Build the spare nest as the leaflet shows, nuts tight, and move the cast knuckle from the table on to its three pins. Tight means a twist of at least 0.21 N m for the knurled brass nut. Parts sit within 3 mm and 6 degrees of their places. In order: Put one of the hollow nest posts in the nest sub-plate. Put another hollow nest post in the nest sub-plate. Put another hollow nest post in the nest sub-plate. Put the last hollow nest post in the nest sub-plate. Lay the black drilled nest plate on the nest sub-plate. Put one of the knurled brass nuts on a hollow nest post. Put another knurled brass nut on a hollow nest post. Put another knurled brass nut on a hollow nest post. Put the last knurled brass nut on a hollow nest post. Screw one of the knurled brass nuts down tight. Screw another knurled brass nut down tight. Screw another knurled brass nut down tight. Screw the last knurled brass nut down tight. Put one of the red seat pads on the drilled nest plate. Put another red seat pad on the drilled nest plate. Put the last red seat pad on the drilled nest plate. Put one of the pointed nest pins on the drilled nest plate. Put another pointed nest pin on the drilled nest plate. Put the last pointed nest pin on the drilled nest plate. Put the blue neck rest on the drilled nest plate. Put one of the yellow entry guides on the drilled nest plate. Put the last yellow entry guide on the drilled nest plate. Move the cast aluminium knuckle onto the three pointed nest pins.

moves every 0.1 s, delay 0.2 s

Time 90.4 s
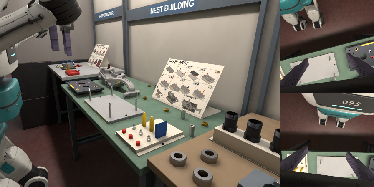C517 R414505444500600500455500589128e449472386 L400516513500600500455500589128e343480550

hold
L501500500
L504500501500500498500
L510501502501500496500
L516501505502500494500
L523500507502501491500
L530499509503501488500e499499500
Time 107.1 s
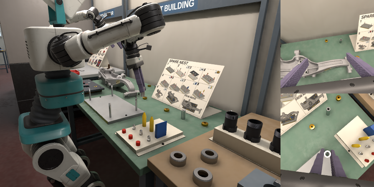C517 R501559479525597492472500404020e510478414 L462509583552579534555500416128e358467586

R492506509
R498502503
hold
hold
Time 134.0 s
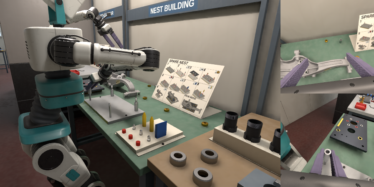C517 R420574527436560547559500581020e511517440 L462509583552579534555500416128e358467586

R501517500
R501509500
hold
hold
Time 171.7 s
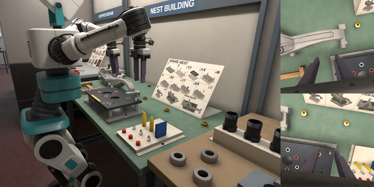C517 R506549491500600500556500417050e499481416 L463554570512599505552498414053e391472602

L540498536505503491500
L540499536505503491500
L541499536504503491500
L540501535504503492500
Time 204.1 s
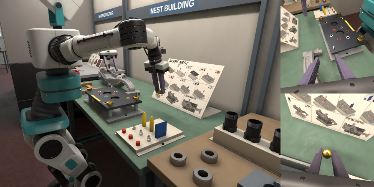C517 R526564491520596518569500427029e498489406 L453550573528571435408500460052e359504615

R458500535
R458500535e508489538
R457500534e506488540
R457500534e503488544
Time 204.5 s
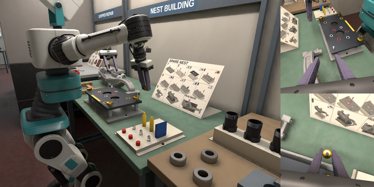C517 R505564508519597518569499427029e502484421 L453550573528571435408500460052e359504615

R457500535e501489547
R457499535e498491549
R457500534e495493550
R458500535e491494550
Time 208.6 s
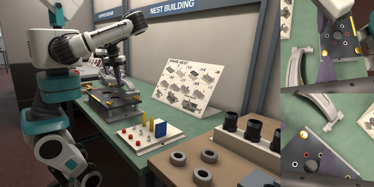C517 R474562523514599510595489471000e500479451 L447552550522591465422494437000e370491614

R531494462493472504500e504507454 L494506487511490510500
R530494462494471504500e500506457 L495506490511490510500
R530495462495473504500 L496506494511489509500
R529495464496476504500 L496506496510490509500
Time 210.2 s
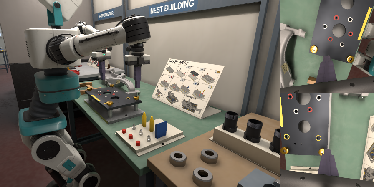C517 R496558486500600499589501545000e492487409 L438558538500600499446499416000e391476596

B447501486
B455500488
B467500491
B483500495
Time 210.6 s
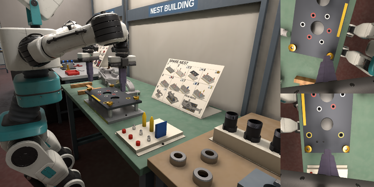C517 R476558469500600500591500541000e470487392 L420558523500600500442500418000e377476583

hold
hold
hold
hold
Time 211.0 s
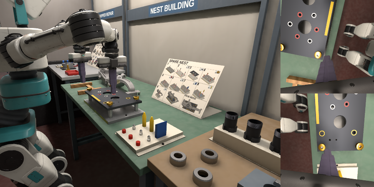C517 R470558464500600500592500540000e466487389 L416558519500600500441500419000e374476581

hold
hold
R500503500 L501503500
R501516500 L502516500
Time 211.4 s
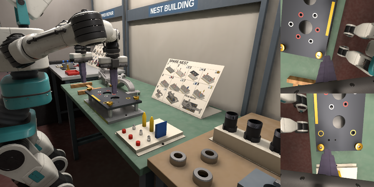C517 R471558464500600500592500540000e466487389 L416558519500600500441500419000e375476581

R503530500 L503530500
R503536501 L503535500
R501531500 L502531501
R497518499 L502518503
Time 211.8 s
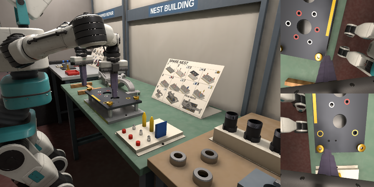C517 R471567464500600499592500540000e467491390 L417567519500600500441500419000e378482581

R495506496 L503506505
R498500491 L497500508
R502499485 L491499512
R497499482 L493499517
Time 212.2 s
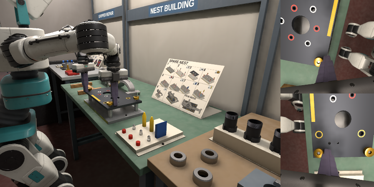C517 R470573463500600500592500540000e467493389 L418573521500600500441500419000e378485582

R490499484 L500499519
R483499488 L508499520
R480499493e495497491 L514499518e495498502
R479499497 L517499514
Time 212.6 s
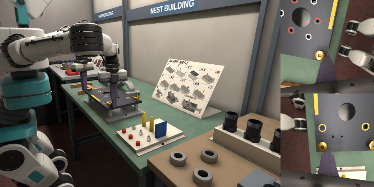C517 R469573456501600500592499540000e464494382 L415573527499600499441499419000e372486586

R480499502 L519499509
R484499509 L520499500
R488499516 L520499492
R492499519 L518499486
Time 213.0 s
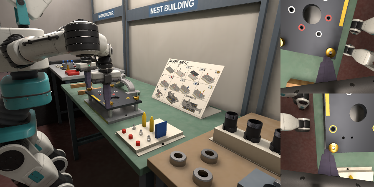C517 R461573455500600499592500540000e464493382 L421573533499600500441500419000e373486585

R495499520 L515498485
R500499519 L509498483
R507499518 L502498481
R516499514 L494498479
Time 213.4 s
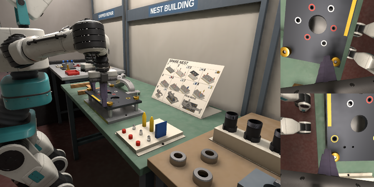C517 R457573463499600499592501540000e467492390 L428573528500600501441501419000e379486581

R520499508501500499500 L487498481
R520499504 L485498485
R520499500 L482500489
R517499492 L481500497
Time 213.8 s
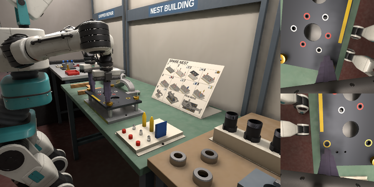C517 R463573468499600500591501540000e469493394 L426573521501600500441501419000e382485579

R513499484e495497486 L480500506
R509499480 L481500512
R505499480 L484500514
R500499481 L489500516e486497508
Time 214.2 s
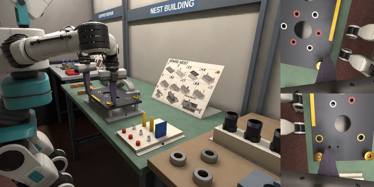C517 R470573464500600501592500540000e467492389 L419573520501600499441500419000e378485581

R494499481 L495500518
R486499485 L504500521
R481499491 L513499520
R481499495 L517499516
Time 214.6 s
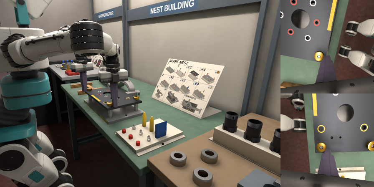C517 R470573457501600500592499540000e464493382 L414573526499600499441499419000e372485585

R480499498 L518499512
R482499506 L519499503
R486499514 L520499495
R490499519 L519499488
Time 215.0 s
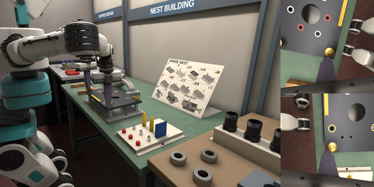C517 R462573454500600499592500540000e464494381 L420573533499600500441500419000e372486586

R494499519 L516499486
R498499519 L512499484
R503498519 L507498482
R512498516 L498498479
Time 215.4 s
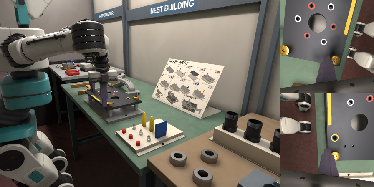C517 R457574462499600499592501540000e467493389 L428573529500600501441501419000e379486581

R518498511 L490498480
R520498507 L485498483
R521499503e500497503 L483499486e502494496
R518500496 L482500494
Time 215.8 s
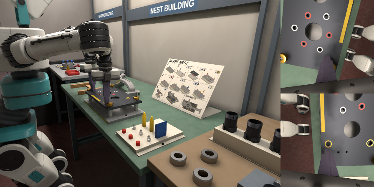C517 R463573468499600500592501540000e469493394 L426573521501600500441501419000e382485579

R516500488 L480500501
R512500482 L480500509
R507500480 L482500513
R503499480 L486499516
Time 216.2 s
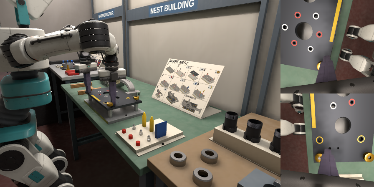C517 R469573465500600501592500540000e468493390 L420573519501600499441500419000e379484581

R499499479 L490499518
R490499482 L499499520
R484499488 L508499519
R489500493 L507499513
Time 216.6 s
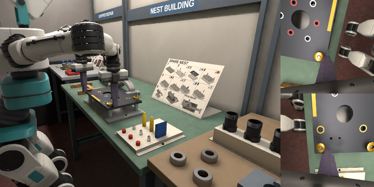C517 R470573457501600500592499540000e465494382 L414573526500600499441499419000e372485585

R496500495 L502499506
L499500502
hold
hold
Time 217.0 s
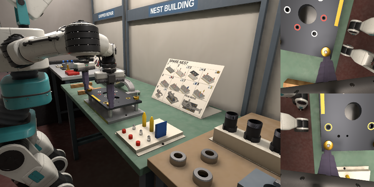C517 R467573454500600500592500540000e463494380 L416573530500600499441500419000e370485586

hold
R500500500500500500540 L500499500500500500540
R500500500500500500540 L500499500500500500540
R500500500500500500540 L500500500500500500540
R500500500500500500534 L500500500500500500538
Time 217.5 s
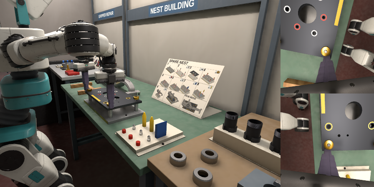C517 R467573454500600500592500540000e464494380 L416573530500600500441500419000e370485586

hold
hold
R499500503 L504500498
R496500510 L509500494
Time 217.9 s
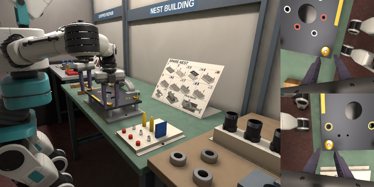C517 R467573454500600500592500540044e463494380 L416573530500600500441500419044e370485586

R494500515 L512500491
R493500516 L513500490
R495500512 L510500492
L505500496
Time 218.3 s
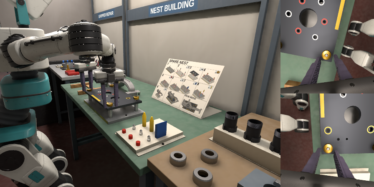C517 R465573459500600500592500540044e466494386 L420573527500600500441500419044e376485583

R499499501
hold
R500500500500500500460 L500500500500500500460
R501500500500500500460 L500500500500500500460
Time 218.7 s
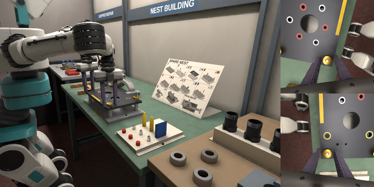C517 R464573461500600500592500540044e466493387 L422573525500600500441500419044e377485582

R500500500500500500460 L500500500500500500460
R500500500
R500500500500500500460
L500500500500500500471
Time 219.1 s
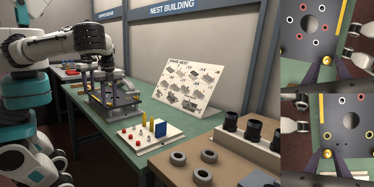C517 R464573461500600500592500540029e467493387 L422573526500600500441500419029e377485582

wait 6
R500500500500523500500e499496500 L500500500500523500500e501499499
R500500500500546500500 L500500500500546500500
R500500500500554500500 L500500500500554500500
R500500500500555500500e500498501 L500500500500555500500
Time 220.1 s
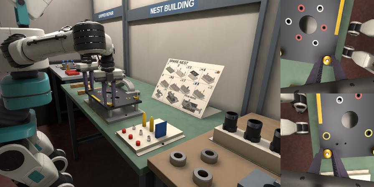C517 R464573461500600500598500518028e466493387 L422573526500600500424500435029e377485583

R500500500500555500500 L500500500500556500500
R500500500500552500500 L500500500500552500500
R500500500500533500500 L500500500500533500500e501501499
R500500500500512500500
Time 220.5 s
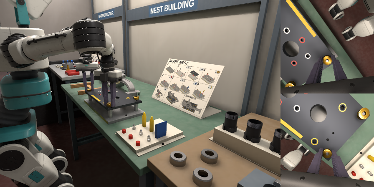C517 R465573461500600500575500434029e466492387 L422573526500600500402500519030e377488584

hold
hold
R500500500500501500515 L501500500500500500515
hold
hold
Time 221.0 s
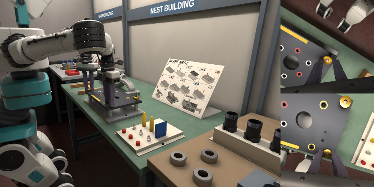C517 R465573461500600500568500427029e466492387 L422573526500600500404500529029e377488583

hold
hold
hold
R501494501500499500500 L499494500
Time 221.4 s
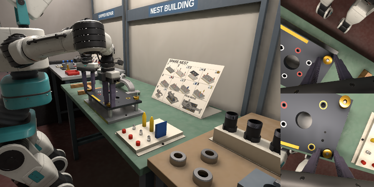C517 R465573461500600500568500426044e466492387 L422573526500600500404500529044e377488583

R504483502500497500500e498489500 L499482500500499500500
R511481506500493500500e500490505 L500477500500494500500
R521489511500487500500e503495511 L500481500500488500500
R528498515500483500500 L502488501500484500500
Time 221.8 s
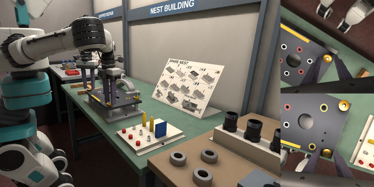C517 R468567463500600500573500432044e466489388 L422566525500600500403500523044e376485583

R530500517500481500500 L503494501500482500500
R530500517500481500460 L504496502500482500460
R530499516500481499460 L506497503500482500460
R530500516500481499460 L509497504500482500460
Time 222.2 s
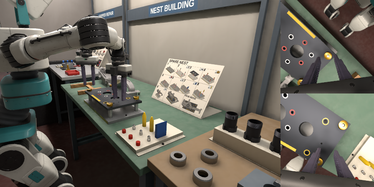C517 R479567469499600500588501452044e469490396 L423563526500600500400500500044e375483583

R530500516501481499462 L511498505500482500460
R530500516501481500500 L513498506500483500500
R531499517500481500500 L515498506500483500500e505496495
R529501516500482499500 L518499507500482500500e506497495
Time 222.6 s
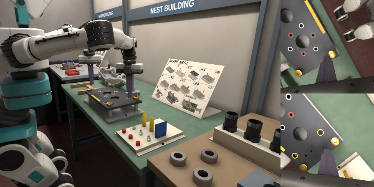C517 R493567476499600500598501479000e471491405 L428562528500600500404500473000e376482582

R526502514500483499500 L520499509500482500500e507499495
R519508510500487499500 L521500510500483500500e507500495
R510517506501494499500 L523500510500483500500
R504519502 L523500510500482500500
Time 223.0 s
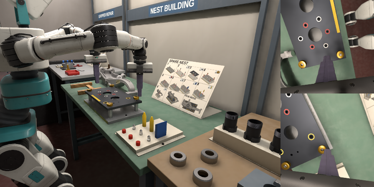C517 R503568483499600499600501503000e472494415 L436562532500600500414500448000e379481579

R502510500 L522501509500482499500
L520501509500482499500
L517501508501482499500
L515501507501483500500
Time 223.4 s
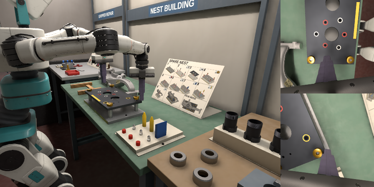C517 R504573483500600500600500505000e472496416 L445562536499600499432499427000e383482577

L513502505500483500500
L511503505500482499500
L508503504500482499500
L506503503500483500500
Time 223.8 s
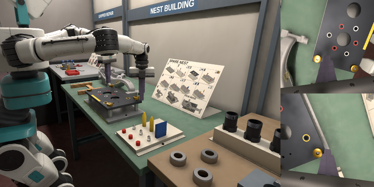C517 R504573483500600500600500504000e472496415 L451563539500600500454500411000e386483574

L504503501500483500500
L502506501500483500500
L501511500500485499500
L500518500500490499500e502502499
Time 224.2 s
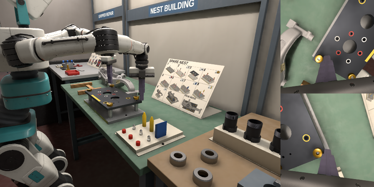C517 R504573483500600500600500504000e472496415 L453564540499600500479499402000e387483573

L500522500e503505499
L500518500e504507499
L500509500e502505500
L500502500500500500500
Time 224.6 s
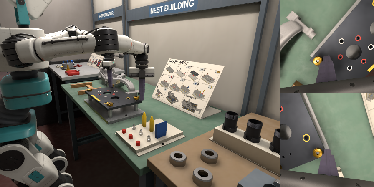C517 R504573483500600500600500504000e472496415 L453573539500600500488500401000e388486573

hold
hold
R497500500 L500500504
R495500498 L499500507
R496500491 L492500508
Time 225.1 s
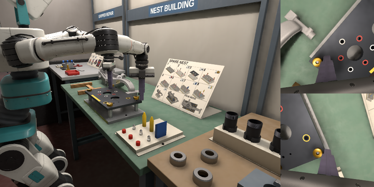C517 R504573483500600500600500504000e472496415 L453573540500600500488500401000e388486573

R497500485 L486500506
R491500484 L486500512
R485500489499499500500 L490499518
R481500495 L497499523
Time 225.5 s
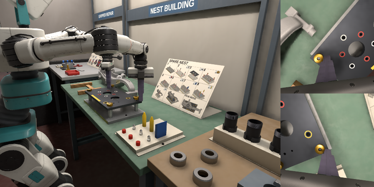C517 R502573478501600501600499504000e472496409 L449573542500600499487499401000e384486577

R480500500e499495495 L503499523
R480500504 L507500519501500500500
R482499508 L510500516
R488499514 L515500509
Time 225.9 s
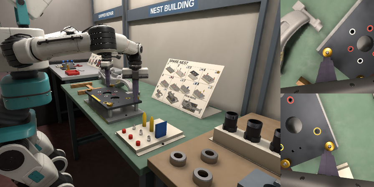C517 R495573476501600499600499505000e472494406 L448573551499600500487500401000e382486579

R494499520 L519500502
R499499522 L521500497
R502499520 L520500495
R507499517 L515500491
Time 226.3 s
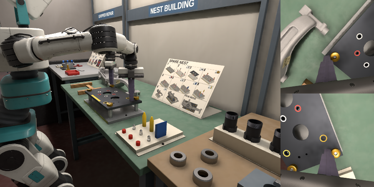C517 R491573483500600499600500505000e472494411 L455573553499600500488500401000e386488576

R513499514 L511500485
R520499508 L506500479
R522499501 L499500475
R520500497 L493500477
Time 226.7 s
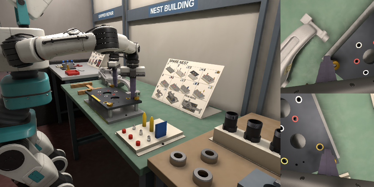C517 R495573489499600500600501505000e472495418 L461573550500600501488501401000e391489572

R518500492 L489500482
R513500486 L483500489
R508500480 L478500495
R501500478 L476500503
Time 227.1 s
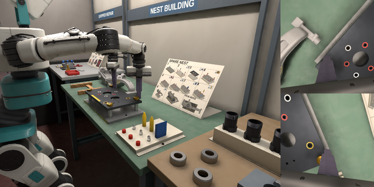C517 R502573487500600501600500505000e472496418 L458573541501600500487500401000e391488572

R498500480 L479500506
R493500482 L482499510
R488500485 L486499515
R482499492 L493499521
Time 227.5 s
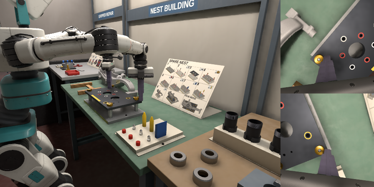C517 R503573479501600500600499505000e472496410 L450573542500600499487499401000e385486577

R480499498 L500499523
R480499502500500501500e499496496 L505499521
R480500506e499495499 L508499518
R486500512 L513500512
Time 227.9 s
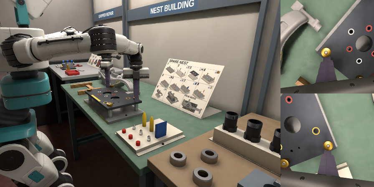C517 R495573476501600500600499505000e472495406 L448573550499600500487500401000e382487579

R491500518 L518499506e510501492
R497500522 L520499499e513500489
R501500521 L520499496
R505499519 L517501493
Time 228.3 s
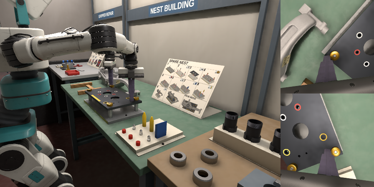C517 R491573482500600499600500505000e472494411 L454573553499600500488500401000e385488577

R510499516 L515501488
R517499510 L508501482
R521499503 L501500477
R521499498 L495500476
